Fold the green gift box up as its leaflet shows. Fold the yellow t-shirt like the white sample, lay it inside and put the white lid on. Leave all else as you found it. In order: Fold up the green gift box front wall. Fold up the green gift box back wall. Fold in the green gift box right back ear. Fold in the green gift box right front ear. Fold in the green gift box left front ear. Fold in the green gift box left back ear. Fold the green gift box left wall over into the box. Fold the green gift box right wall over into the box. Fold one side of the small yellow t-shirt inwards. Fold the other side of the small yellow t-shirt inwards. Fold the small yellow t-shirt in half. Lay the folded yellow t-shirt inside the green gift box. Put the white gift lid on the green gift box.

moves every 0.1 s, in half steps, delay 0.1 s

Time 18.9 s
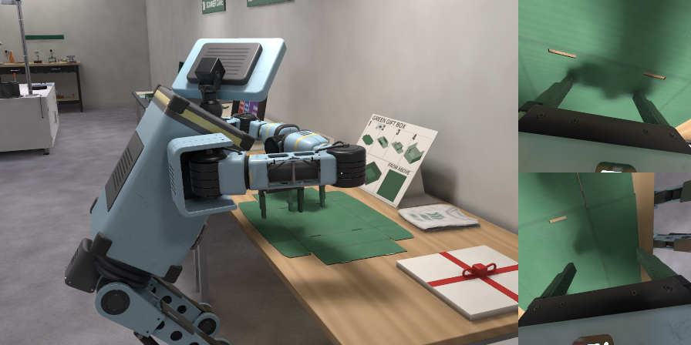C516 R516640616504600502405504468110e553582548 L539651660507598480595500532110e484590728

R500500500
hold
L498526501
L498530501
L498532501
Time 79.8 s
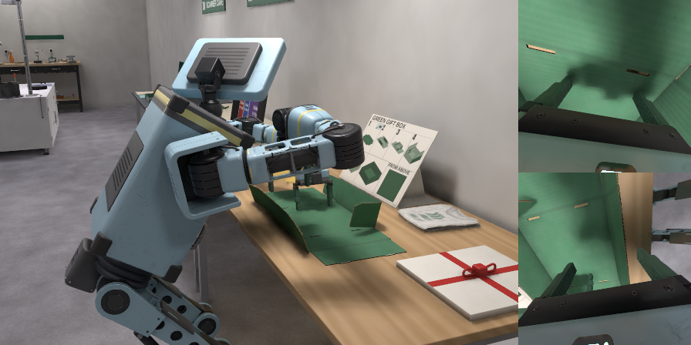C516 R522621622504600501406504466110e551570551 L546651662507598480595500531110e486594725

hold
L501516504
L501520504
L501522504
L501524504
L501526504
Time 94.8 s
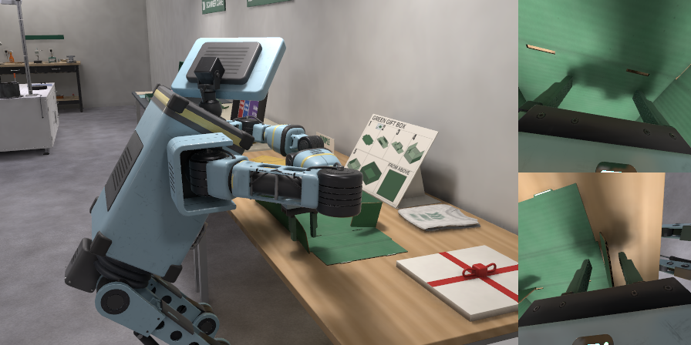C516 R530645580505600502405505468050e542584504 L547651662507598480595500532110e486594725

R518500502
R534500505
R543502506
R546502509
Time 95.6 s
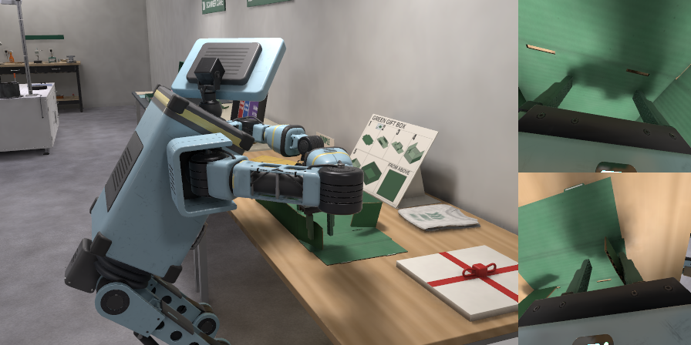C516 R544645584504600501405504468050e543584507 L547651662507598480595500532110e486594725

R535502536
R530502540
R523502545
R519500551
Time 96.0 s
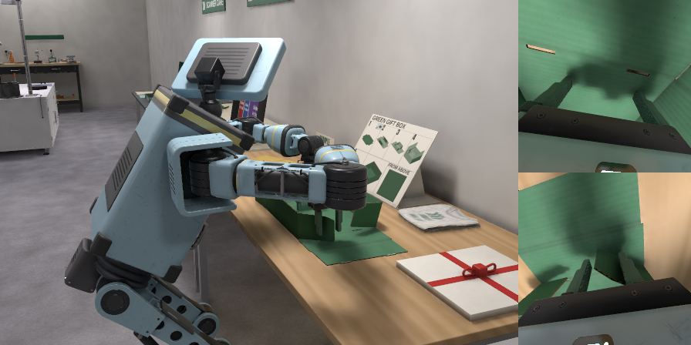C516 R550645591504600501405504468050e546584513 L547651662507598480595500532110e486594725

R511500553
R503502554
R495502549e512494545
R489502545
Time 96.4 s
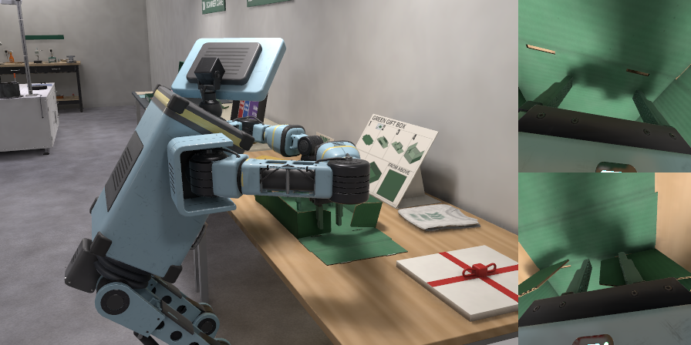C516 R551645602504600501405504468050e550584524 L547651662507598480595500532110e486594725

R483502540
R480502537
R478502532
R478502527
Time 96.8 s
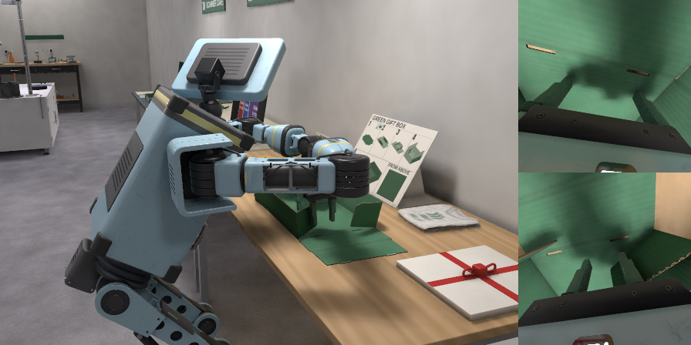C516 R546645611505600501405505468050e552584534 L547651662507598480595500532110e486594725

R487502516
R496502506
hold
hold
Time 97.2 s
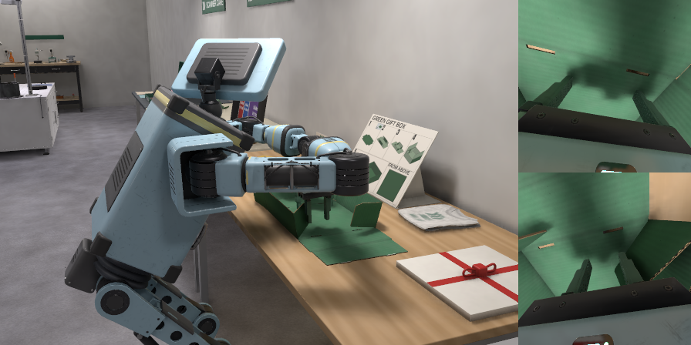C516 R544645613505600501405505468049e552584537 L547651662507598480595500532110e486594725

hold
hold
hold
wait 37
R512502493
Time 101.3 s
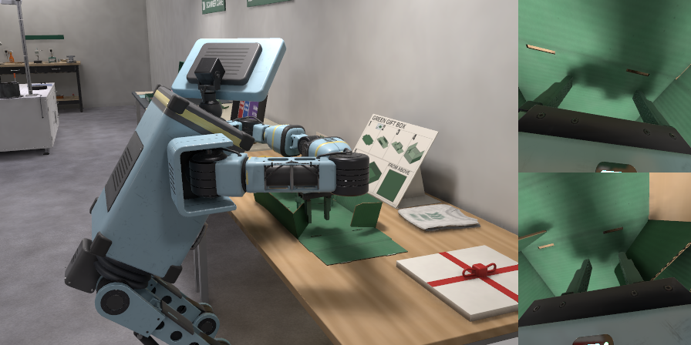C516 R544645613505600502405505468049e552584537 L547651662507598480595500532110e486594725

R523502483
R528502472
R529500464
R526500456e491494452
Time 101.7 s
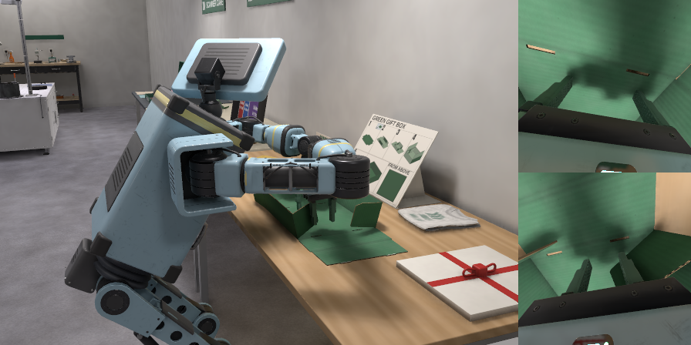C516 R548645608505600502405505468050e552584532 L547651662507598480595500532110e486594725

R521502452e489494447 L501522504
R513502448e486496445 L500506504
R504500447 L500482504
R495486453 L497448503
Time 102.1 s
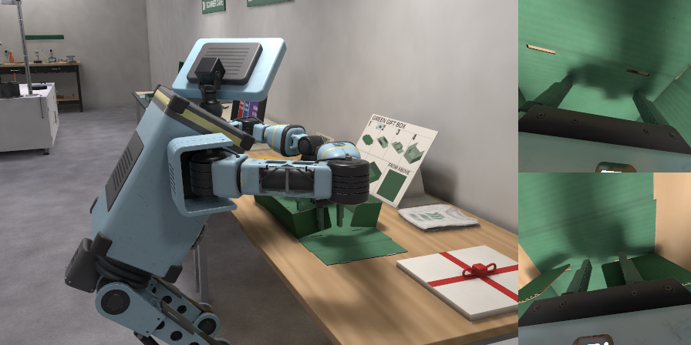C516 R551645597504600502405505468050e549584521 L547650662506598480595500532110e486594725

R488474462 L496420501
R490464478 L494412502
R495456493 L494414502500500500460e497454503
R496440500 L487426505500500500460
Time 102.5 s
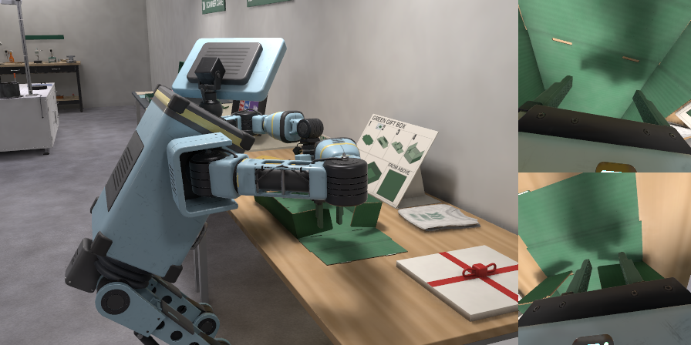C516 R550638590505600502405505468050e546581513 L546633663507598480595500532110e486587726

R494428502500500500540 L471440509503500501460
R495434515501500502540 L449464512505500502460
R500446530503500503540 L433480516508500504469
R508468550506500504536e511480541 L422494518510500505500
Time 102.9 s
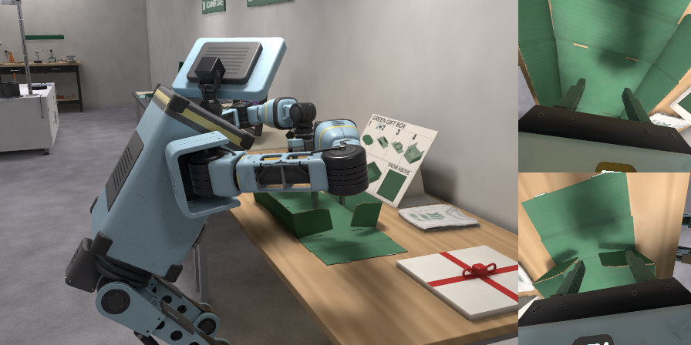C516 R549624592504600502405505468081e546575514 L537622665506598483595499532060e482580729

R512486568508500505500 L416498521510500505500e457488529
R514496578509500507500 L414500521510500505500e455484527
R515500580509498507500 L413500519510500505500
R513510574509498507500 L413502519508500505500
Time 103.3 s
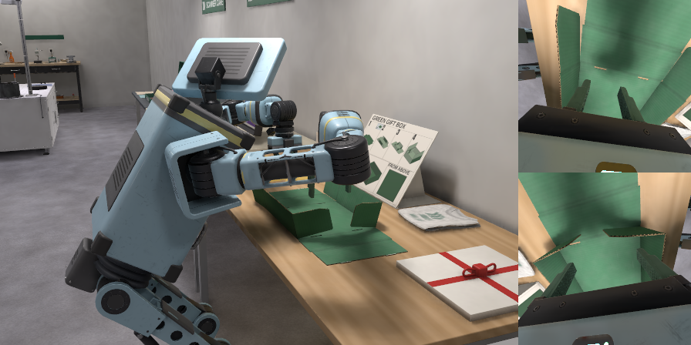C516 R552621608499600508405502468110e549572525 L519622670504600491595499532050e473578735

R512520566508500505500 L416502521508500505500
R508540546 L425512517510500505500
R503560525 L439526514508500505500
R500574513502500499500 L460548508
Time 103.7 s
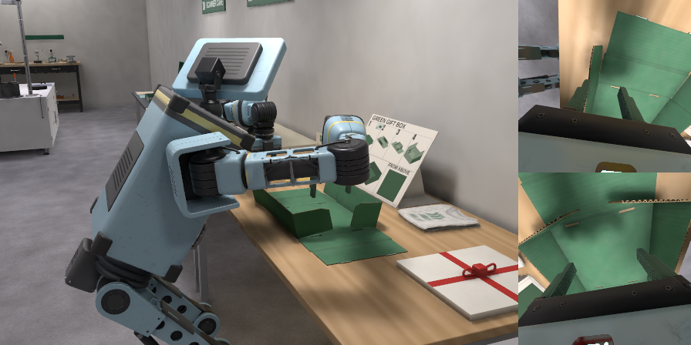C516 R554627620496599512405500468110e552576536 L502623674501600498595499532050e463578741

R500580506e503536501 L478566504503500501500e486526507
R500574504e501532504 L492572501
R499566503e501530502 L498566501
R499552503 L500554500
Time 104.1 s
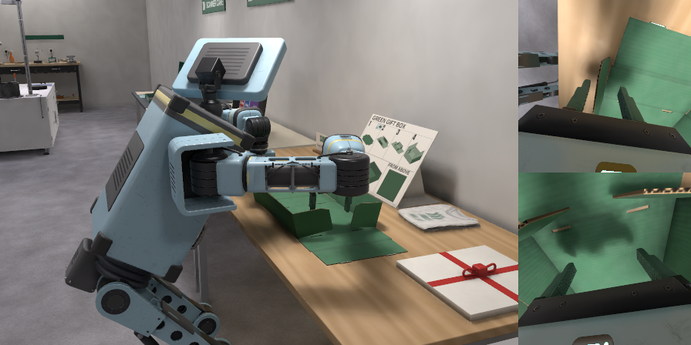C516 R554644621496599513405500467110e552584537 L498638675500600500595500532050e460583742

R499536503 L500538500
R500518500 L500520500
R500506500 L500506500
hold
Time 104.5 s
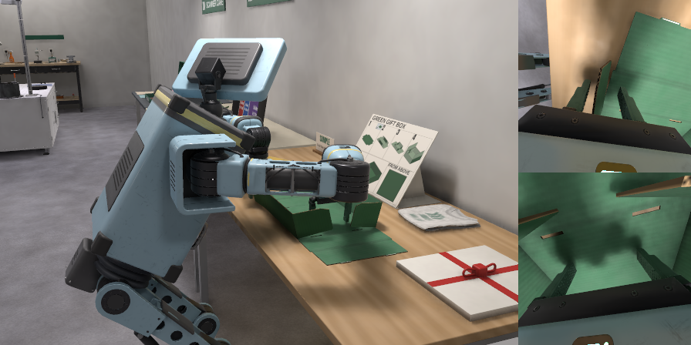C516 R554650622496599513405500467110e552589538 L498644675500600500595500532050e460588742

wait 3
R497498499
R497498497
hold
R500500500
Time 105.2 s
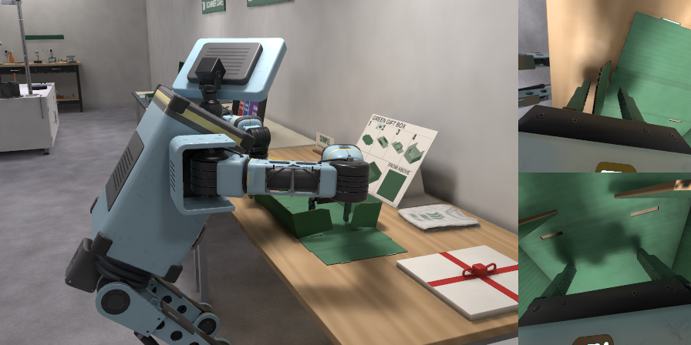C516 R553650621496599513405500467110e552588538 L498644675500600500595500532050e460588742

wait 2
R500506500
R500512500
R500514500
R500514500
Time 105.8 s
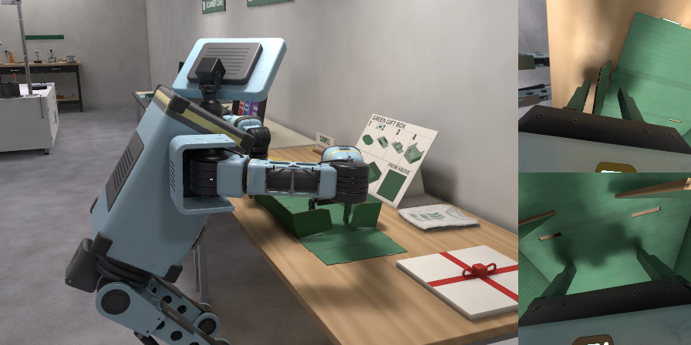C516 R553652621496599513405500467110e552589538 L498644675500600500595500532050e460588742

R500514500
R500520500
R500524500
R500526500
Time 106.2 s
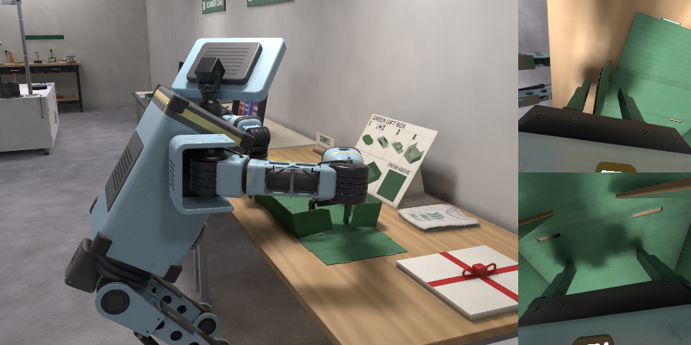C516 R553652621496599513405500467110e552590538 L497644675501600500595499532050e460588742

R500528500
R500530500
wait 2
L516500509
L530500517499502503500
L537500520
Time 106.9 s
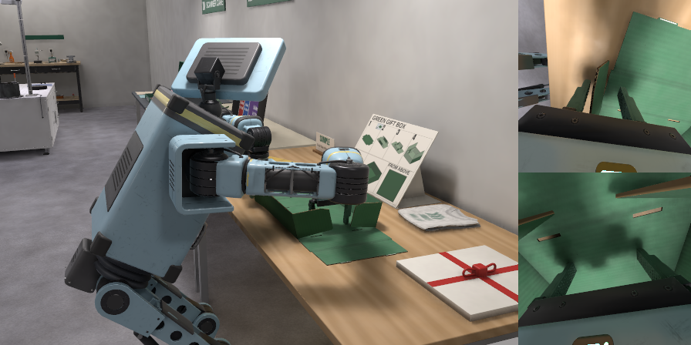C516 R553652621496599513405500467110e552590538 L499644676500600500595500532050e460588742

L540500521
L543500518
L546502515
L548504508
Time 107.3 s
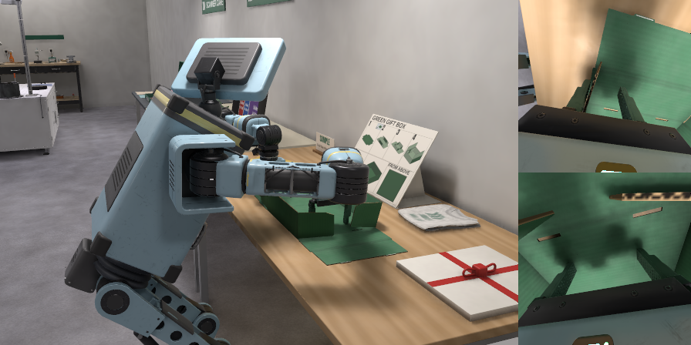C516 R553652621496599513405500467110e552590538 L508644680499600500595501531050e461588742

L548502502e529492487
L547502495
L549500488
L548502480
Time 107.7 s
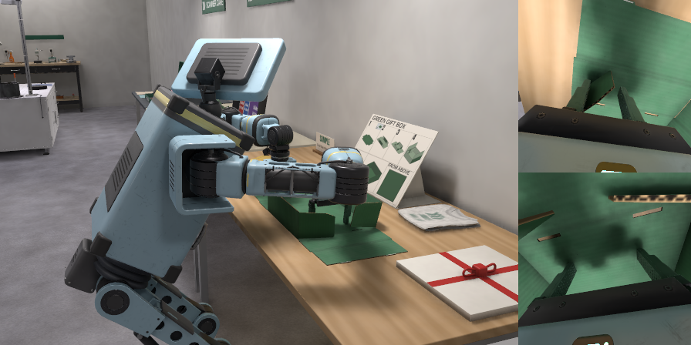C516 R553652621496599513405500467110e552590538 L519644678499600500595501531051e470587738

L545502473
L543502465
L537500461
L527500458
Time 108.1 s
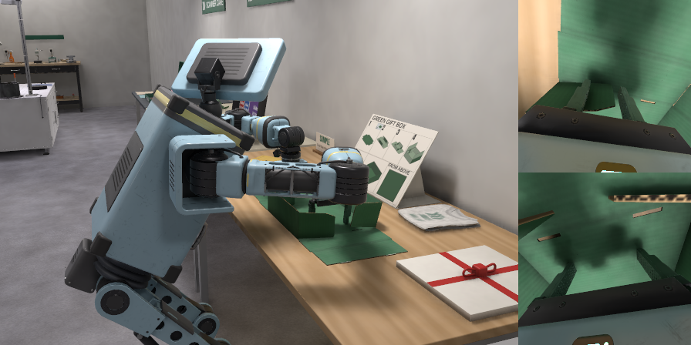C516 R553652621496599513405500467110e552590538 L526644672499600500595501531050e477588733

L519502459
L513502459
L508502459
L502502459e524494478
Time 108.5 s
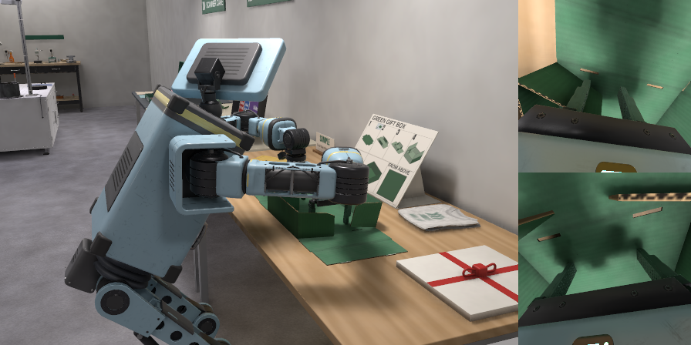C516 R553652621496599513405500467110e552590538 L529644663499600499595501531050e485588727

L497502463
L498500477
hold
L503502501
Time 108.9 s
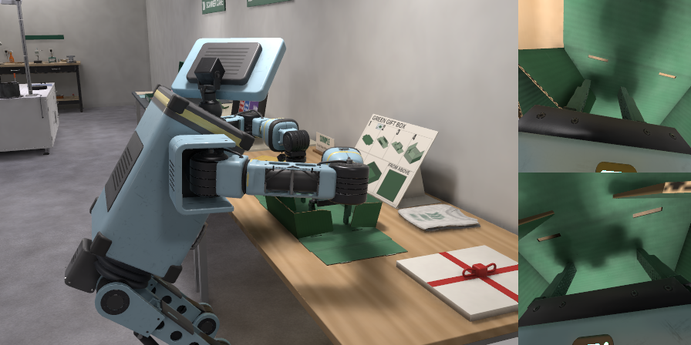C516 R553652621496599513405500467110e552590538 L529644656499600500595501531050e489588723

hold
hold
hold
hold
L505504502
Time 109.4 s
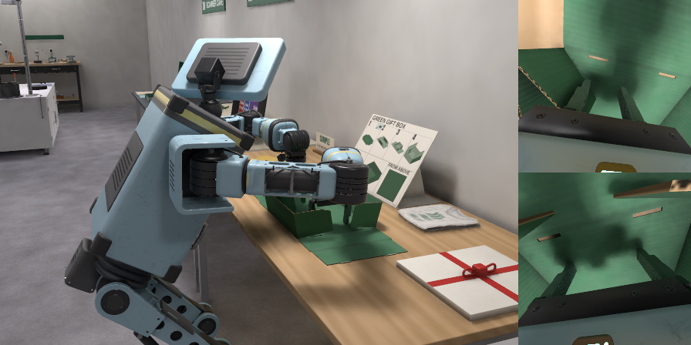C516 R553652621496599513405500467110e552590538 L529644656499600499595501531050e489588723

hold
hold
hold
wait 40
L505502513
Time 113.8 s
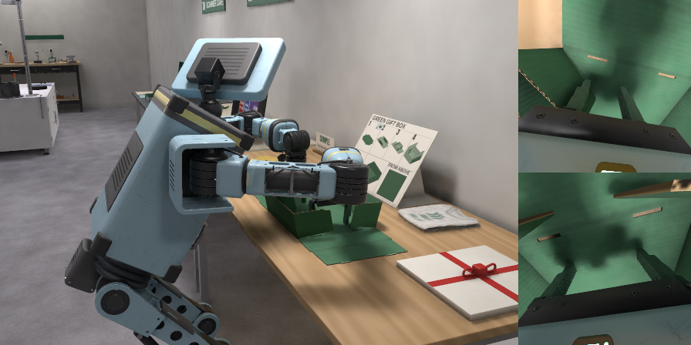C516 R553652621496599513405500467110e552590538 L529644656499600499595501531050e489588723

L508502527
L506502540
L502502551
L492502554
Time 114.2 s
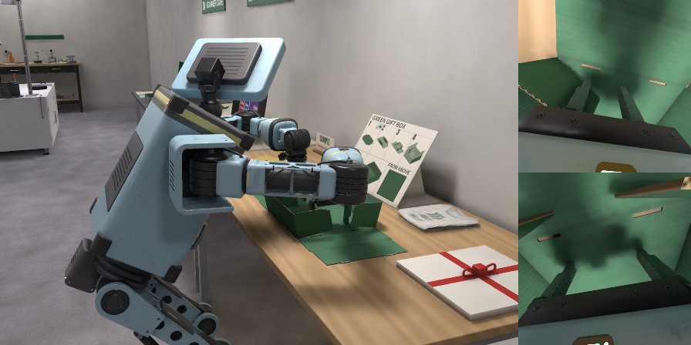C516 R553652621496599513405500467110e552590538 L530644663499600499595501531050e486588726

L483502551
L477502547
L471498543
L468488535e460486525
